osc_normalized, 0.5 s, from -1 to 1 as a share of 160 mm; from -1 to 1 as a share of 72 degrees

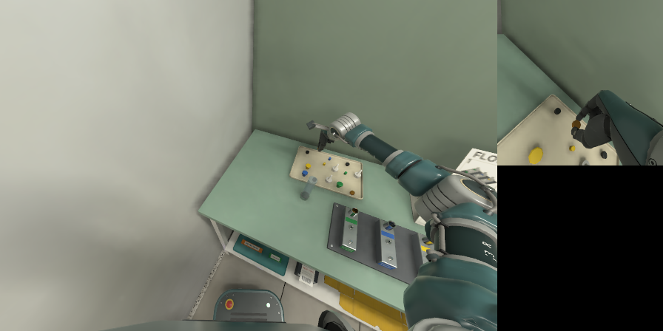R 694 -322 943, 1 0 -100, 97 -24 1, 5, tips 15 32 124, 15 60 126, 7 44 65, -10 41 58, -22 41 52. Base. Camera 131 -4 1477, 64 1 -77, 2 -100 0

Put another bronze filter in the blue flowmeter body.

[-0.166, 0.040, 0.337, 0.000, 0.000, 0.000, 1.00, 0.000, 0.000, 0.000, 0.000, 0.000, 0.000, 0.000, 0.000, 0.000, 0.000, 0.000, 0.000, 0.000, 0.000, 0.000, 0.000, 0.000, 0.000]
